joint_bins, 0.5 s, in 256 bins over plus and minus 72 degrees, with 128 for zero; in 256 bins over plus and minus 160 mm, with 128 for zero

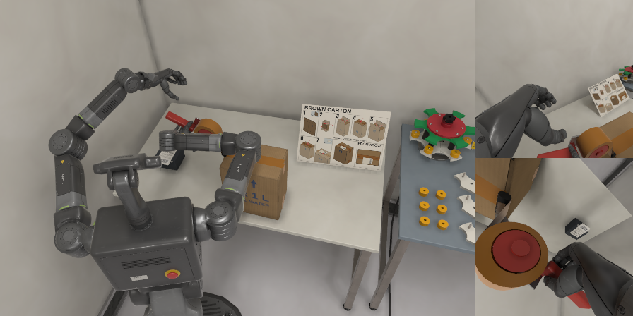R joints 89 26 -87 105 33 -93 -73, 581 -124 1153, 92 -40 3, 13 22 -97, 15, tips 20 32 124, 21 63 126, 4 61 126, -12 59 120, -27 57 108. L joints 109 11 -78 62 96 -52 33, 580 -117 1342, 3 -52 -85, -84 45 -31, 58, tips 15 -11 125, 21 -83 125, 4 -83 125, -12 -84 121, -26 -82 111. Torso joints 362. Base. Camera -660 -279 2228, 69 -2 -73, -10 -99 -7

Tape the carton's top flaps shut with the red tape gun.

128 105 114 100 133 119 108 1 124 127 129 128 127 127 128 128 128 128 129 129 128 129 128 128 128 128 129 128 128 128 152 128 128 128 128 128 128 128 128 128 128 128 128 128 128 128 128 128 128 128
